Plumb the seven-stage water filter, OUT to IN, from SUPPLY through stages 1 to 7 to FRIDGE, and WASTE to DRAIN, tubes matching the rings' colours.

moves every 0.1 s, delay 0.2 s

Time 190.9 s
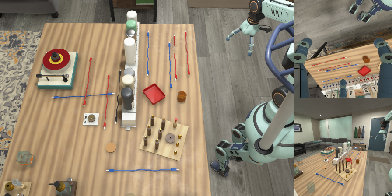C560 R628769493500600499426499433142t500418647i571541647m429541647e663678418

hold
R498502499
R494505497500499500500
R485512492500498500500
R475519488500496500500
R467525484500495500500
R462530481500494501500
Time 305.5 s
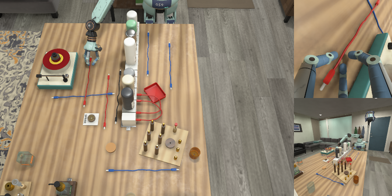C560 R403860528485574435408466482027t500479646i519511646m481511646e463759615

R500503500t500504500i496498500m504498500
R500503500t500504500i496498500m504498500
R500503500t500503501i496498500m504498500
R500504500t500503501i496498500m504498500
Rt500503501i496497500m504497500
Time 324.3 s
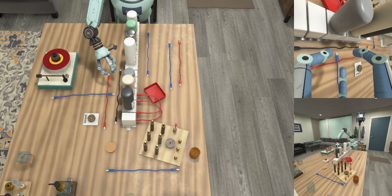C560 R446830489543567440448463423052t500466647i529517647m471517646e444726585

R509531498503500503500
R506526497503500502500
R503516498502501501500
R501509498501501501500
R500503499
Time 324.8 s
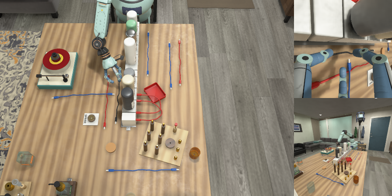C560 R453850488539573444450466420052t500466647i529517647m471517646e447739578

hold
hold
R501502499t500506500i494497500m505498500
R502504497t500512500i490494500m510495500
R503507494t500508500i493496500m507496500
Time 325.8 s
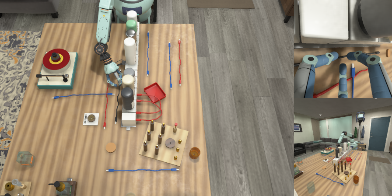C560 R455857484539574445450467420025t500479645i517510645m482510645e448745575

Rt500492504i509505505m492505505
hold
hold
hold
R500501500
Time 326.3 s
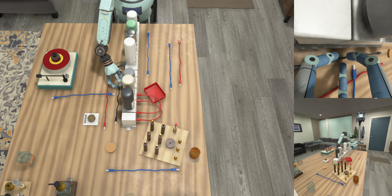C560 R455859483539574445450467420024t500479646i516509646m483510646e448748574

R500502500
R500503500
R500503500
R500503500
R500503500
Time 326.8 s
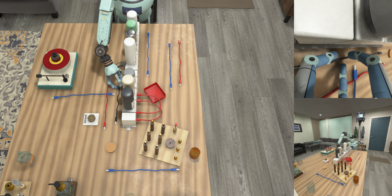C560 R455860483538574445450466420028t500478647i518511646m481511647e448749574

R500503500
R500500500
hold
hold
hold
hold
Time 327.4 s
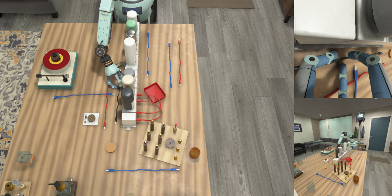C560 R455860483538574445450466420027t500478646i518511646m481511647e448749574

hold
R500501500t500505500i496498500m504498500
R500502500
R500503500m504497500
R500503500t500505500i496498500m504497500
R500503500i496498500m504497500
R500504499t500504500i496498500m504498500
R500504499t500504501i496498500m504497500
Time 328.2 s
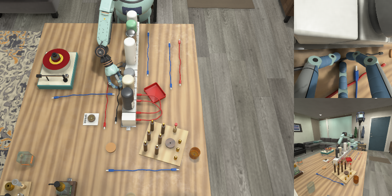C560 R455861483539574445450466420015t500486646i514508646m486508647e448750574

R500504500t500503501i496498500m504498500
R500504500t500503501i496498500m504497500
Rt500504501i496497500m504497500
Ri496497500m504496500
R500503499t500504500i496497500m505495499
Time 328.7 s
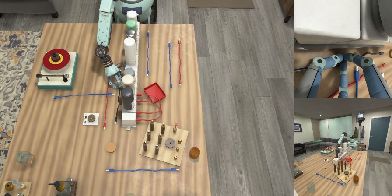C560 R455861483539574445450466420004t500492646i509505647m491507647e448750574

R500500499t500500499i495497500m506494499
R500495499t500500499i494496499m502496498
R501486500i493496499
R501477500t500514493i484491489m517489488
R500472500t500525485i473485476m529482476
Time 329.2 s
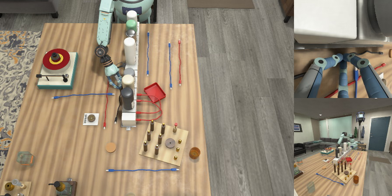C560 R455860483538574445450467420001t500491648i506503649m492505649e448750574

R500472500t500533476i463479460m538478462
R500476500t500535472i460477453m540477455
R500482501t500536469i459476449m541476451
R500490500
hold
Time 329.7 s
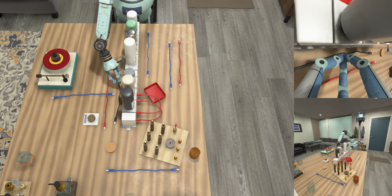C560 R455846483538574445450466420000t500495646i505503647m495503646e449739577

Rt500533472i461478453m538476455
R500500500t500528478i465481463m534479464
Rt500524481i469483468m530480469
R498503501t500512489i480490480m518487481
R497507501t500487498i505504496m493501496
R495513501t500473501i524515501m474512501
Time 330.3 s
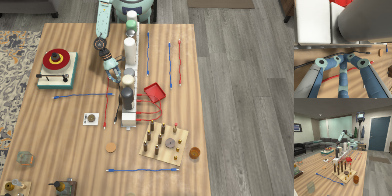C560 R455845483539574445450466420000t500495645i505503647m495504646e449737578

R494516502t500470502i526517502m472514502
R495513502500501500500t500478502i522513503m477513503
R497509502t500491501m490506501
Rt500499500i503501500
Rm500501500
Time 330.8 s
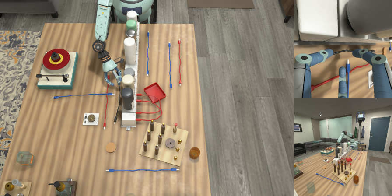C560 R453851484538574445450467420054t500464646i529518647m469516646e447742577

Rm501500500
R500500500t500501500
Rt500504500i495497500m505498500
R501502498t500510500i490494500m510495500
R503505496t500510500i490494500m510495500
R505508494501500501500t500505501i499499500m504499500
R507510492t500509497i487492494m513493495
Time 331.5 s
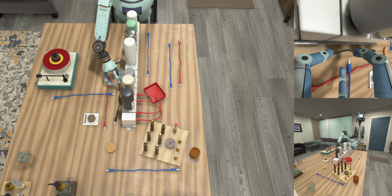C560 R453852484538574445450467420048t500468646i527516647m472515647e447743576

R507511492t500503500i497498499m503499500
R504510494t500510496i486492494m513493494
R502508497t500519491i477486486m523487486
R501504498t500502500i497498500m504498499
R501502499t500507498i491495496m509494496
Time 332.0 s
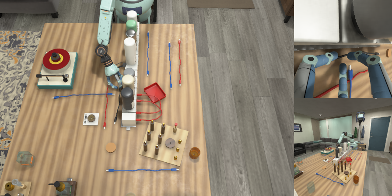C560 R456858480537575446450467420023t500479645i516510644m483510645e449749574

Rt500488506i513509507m487509507
hold
Ri512507506
Rm494503503
R500501500
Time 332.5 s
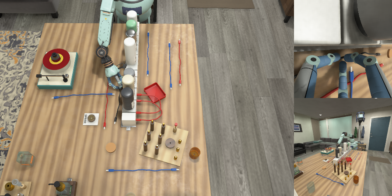C560 R456859480537575445450467420017t500481645i513508644m487508644e449750574

R500503500
R500503500
R500503500
R500503500
R500503500
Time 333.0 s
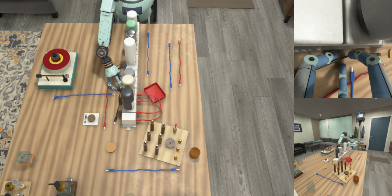C560 R456860480537575445450467420028t500478646i519511647m481511647e449751574

R500500500
hold
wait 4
R500501500t500504501i495497500m505497500
R500502500
R500503500t500504501i495497500m505497500
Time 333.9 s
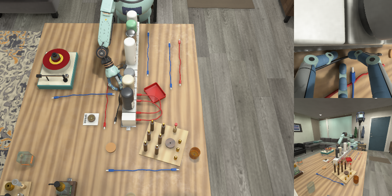C560 R456860480537575445450467420028t500478646i519511647m481511647e449751573

R500503499t500505500i495497500m505497500
R500504499t500505500i495497500m505497500
R500505500t500505500i495497500m505497500
R500504500t500504500i494497499m505497499
R499505500t500504501i494497500m505497500
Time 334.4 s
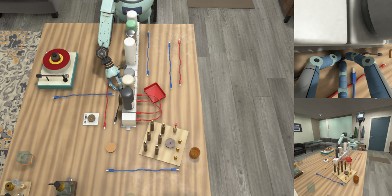C560 R456861480538575445450467420010t500488646i512506647m489507647e449752573

Rt500504500m505496499
Rt500504501i495497500m505495499
R500504499t500505500i494496499m501497499
Rt500501499i496498498m503496498
R500500499t500516490i479487484m522485484
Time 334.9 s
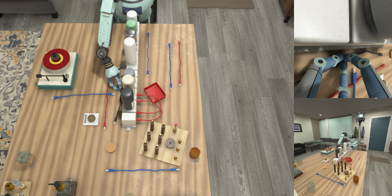C560 R456861480538575445450467420002t500492647i506504648m492507648e449752573

R500495499t500528479i465479465m537475465
R500486500t500537469i458476448m544472447
R500478500t500533475i461478457m540474457
R500473500t500527481i466481467m535478467
R500472500500499500500t500521487i472484476m529481476
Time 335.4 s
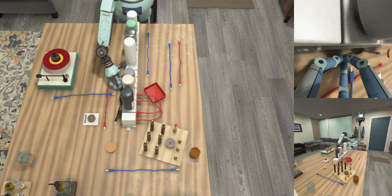C560 R456857480537575445450467420000t500494646i504502647m494506648e449750574

R500475500t500518489i476486480m525483480
R500482501i476486481
R500491500
hold
R500500500
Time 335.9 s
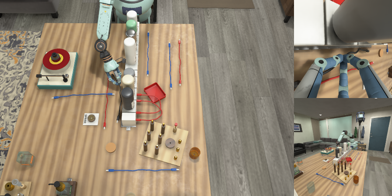C560 R456845480538575445450467420000t500493646i504503647m493506648e450740577

hold
hold
hold
hold
hold
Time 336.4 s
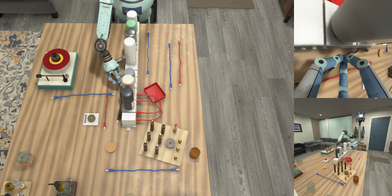C560 R456845480538575445450467420000t500493646i504503647m493506648e450739577

R499495500499500499500
R498488500498501499500
R496477501496501498500
R493466501495501496500
R490454501493500495500
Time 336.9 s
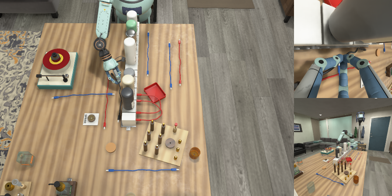C560 R455841480538573444449466421000t500493646i504503647m493506648e450738577

R490448501491500494500
R490447502491501494500
R490448502491501494500
R490446501491501494500t500521487i474484478m528482477
R490447501491501493500t500524484i470482473m532480472
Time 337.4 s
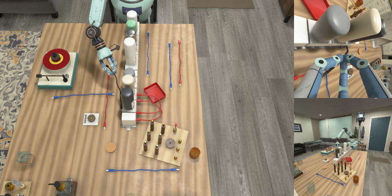C560 R450815480544560433444460427000t500494646i504503647m493506648e447724585

R489447501491501494500t500527481i467480467m535478466
R489447500491501494500t500530477i464478461m538476460
R490446500491501494500t500533473i461477455m541475454
R490447501491501494500t500536470i459475449m543473448
R490447501490501494500
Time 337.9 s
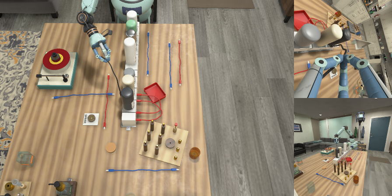C560 R445785480548543423438455436000t500494646i503503647m493506648e446712594

R490446501490501494500
R490447500491501494500
R490446500491501494500
R490447501490501495500
R493451501491501495500
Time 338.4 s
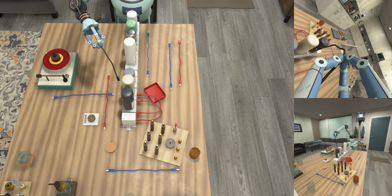C560 R439756480550524416431452446000t500494646i503503647m494505648e445705602

R501456500492501495500
R512466500493502496500
R528477500494503497500
R542488500496504498500
R551496500497504498500
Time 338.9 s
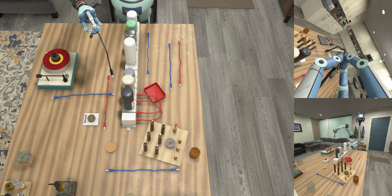C560 R440732480548507413426450455000t500494646i503503647m494505648e448699607

R554499500498504499500t500531476i462477458m539476457
R555500500498504499500t500527482i467480468m534478467
R555500501498504499500t500521486i473483476m529482475
R556500501499504499500t500518489i476486481m525484480
R555500500499503500500
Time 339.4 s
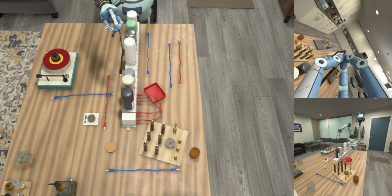C560 R469730480542501409421450463000t500494646i503503647m494505648e461692613

R556500500498503499500
R555501500498504499500i476485481
R556501500498504499500
R556499500498504499500
R554499500498504499500
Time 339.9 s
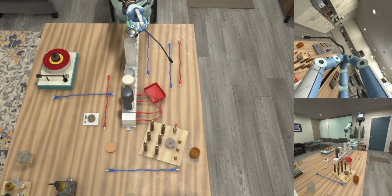C560 R499730480535498406418450471000t500494646i504503647m493505648e472690616

R554501500499504499500
R553504500500504500500
R550508500501504500500
R544517500504504501500
R539527500507503502500
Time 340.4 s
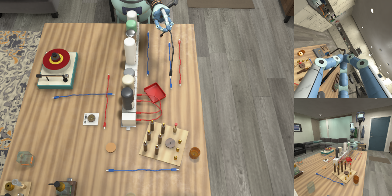C560 R528731480528497404416450478000t500494646i504503647m493505648e483692614

R533536500510503503500
R529543499513503503500
R528545499514502503500
R529547499514502503500
R529546499514503503500t500520487i474484478m527483477
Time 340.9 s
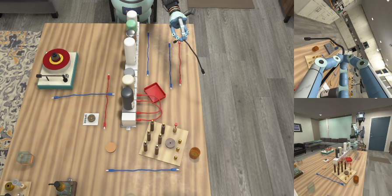C560 R547750480521515403417451474000t500494646i504503647m493505648e494698608

R529546499515503503500
R529546500515502502500
R528546499514502502500
R527545499514503502500t500519489i476485481m525484480
R526545499514503502500
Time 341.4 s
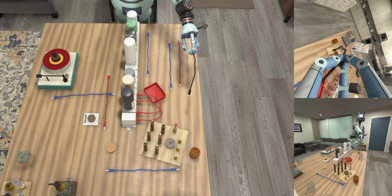C560 R563776480516541410418455465000t500494646i503503647m493505648e506709601

R522541500511502502500
R517536500509501501500
R509528500
R504524500502500500500
R501521500
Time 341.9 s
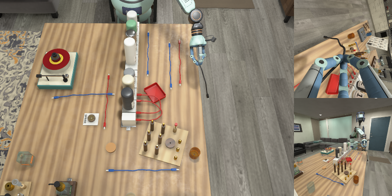C560 R575798480511559420418460459000t500494646i504503647m493506648e517726594

R500519500
R499520502
R500521505501500500500
R500523512503500500500
R500526521505500501500
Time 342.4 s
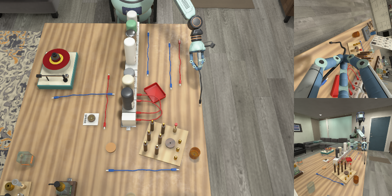C560 R575809481511560420418460459000t500494646i504503647m493506648e519732592

R500529530506500501500
R501533538508500501500
R501533540508500501500t500520487i474484478m527482477
R500533539508500501500t500524484i470482473m531480472
R500532533507500501500t500527481i467480467m535478466
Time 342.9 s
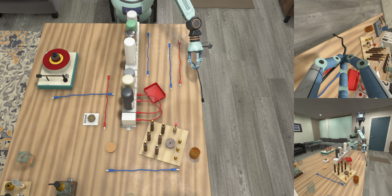C560 R575825496510568427419464455000t500494646i504503647m493506648e521731593

R500530528505500501500i467480468m534478467
R500529521t500523485i471482474m531480473
R500528517t500518489i476485481m525484480
R500527515501500500500
R500526514
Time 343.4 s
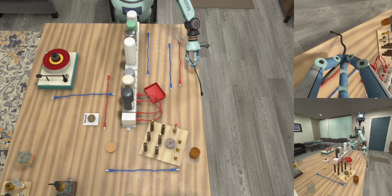C560 R575842512509574433419466452000t500494646i503503647m494506648e525732595

R500526514
R500524513
R500515508
R500506503
hold
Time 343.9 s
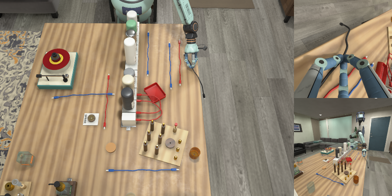C560 R575856519509574434419467452000t500494646i504503647m493506648e529739595

hold
hold
hold
R500507504
R500514507
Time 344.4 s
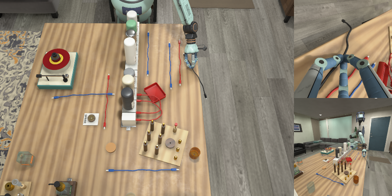C560 R575856519509574434419467452000t500494646i504503647m493506648e529740595

R501513507
R500507504
R500503502
hold
R500500500
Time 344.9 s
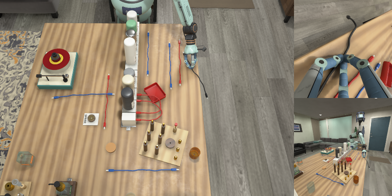C560 R575861522509574434419467452000t500494646i504503647m493506648e531743595

hold
hold
hold
hold
hold
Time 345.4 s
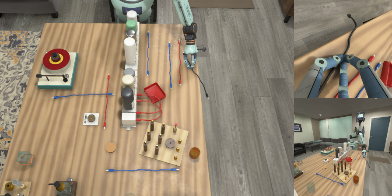C560 R575861522509574434419467452000t500494646i504503647m493506648e531743595

R500496500
R500491499
R501483499
R501475498
R501467498
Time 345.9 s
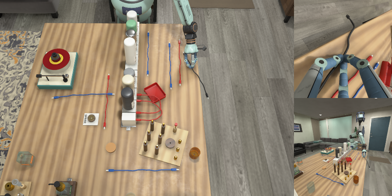C560 R575859522509574434419467452000t500494646i504503647m493506648e530741595

R501464498500501500500
R500463497500502500500
R500463497500503500500
R499467498500506500500
R498470499500509500500
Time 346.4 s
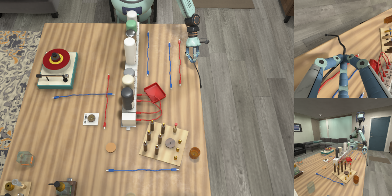C560 R576840520508574433418467453000t500494646i503503647m493506648e527729599

R497472499500511500500
R497472499500512500500
R496477500500514500500
R496482500500516500500
R497491502500518500500
